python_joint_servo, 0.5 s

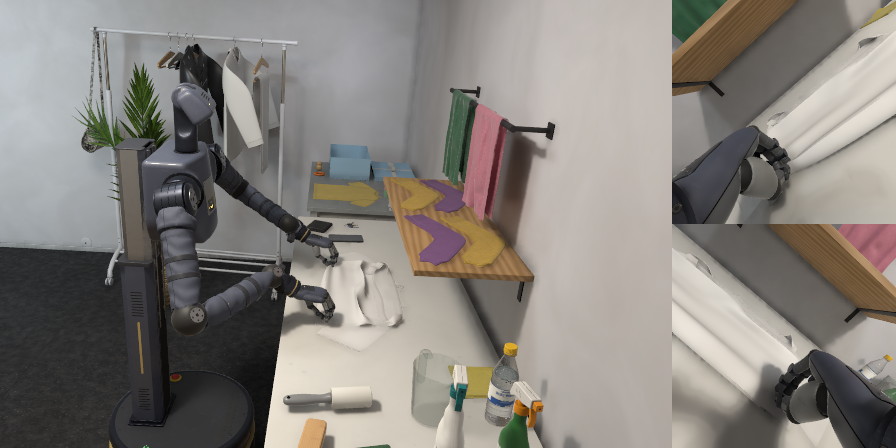R joints 14 38 -47 117 -10 -59 57, 507 -166 124, 34 4 -94, 93 10 35, 0, tips 16 44 122, 21 57 125, 4 57 125, -13 53 122, -28 54 109. L joints 14 56 -46 113 -3 -43 67, 520 235 122, 34 -3 -94, -94 9 -34, 0, tips 15 -50 119, 20 -61 125, 3 -58 124, -12 -55 122, -27 -57 109. Torso joints 689. Base. Camera 492 -1775 1042, 2 94 -35, 100 0 6
right.servo_j([0.241, 0.665, -0.813, 2.042, -0.171, -1.037, 0.991])
right.gripper.move(0.000)
right.move_thumb(0.016, 0.044, 0.122)
right.move_index(0.021, 0.057, 0.125)
right.move_middle(0.004, 0.057, 0.125)
right.move_ring(-0.013, 0.053, 0.122)
right.move_little(-0.028, 0.054, 0.109)
left.servo_j([0.250, 0.972, -0.809, 1.971, -0.049, -0.748, 1.166])
left.gripper.move(0.000)
left.move_thumb(0.015, -0.050, 0.119)
left.move_index(0.020, -0.061, 0.125)
left.move_middle(0.003, -0.058, 0.124)
left.move_ring(-0.012, -0.055, 0.122)
left.move_little(-0.027, -0.057, 0.109)
torso.move(0.689)
base.move(0.000, 0.000, 0.000)

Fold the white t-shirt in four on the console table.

right.servo_j([0.238, 0.662, -0.814, 2.032, -0.175, -1.029, 0.994])
right.move_thumb(0.015, 0.045, 0.124)
right.move_index(0.021, 0.047, 0.124)
right.move_middle(0.004, 0.049, 0.125)
right.move_ring(-0.013, 0.047, 0.122)
right.move_little(-0.027, 0.049, 0.109)
left.servo_j([0.241, 0.969, -0.803, 1.962, -0.066, -0.731, 1.178])
left.move_thumb(0.021, -0.078, 0.101)
left.move_index(0.020, -0.033, 0.114)
left.move_middle(0.005, -0.046, 0.120)
left.move_ring(-0.013, -0.053, 0.122)
left.move_little(-0.027, -0.055, 0.109)
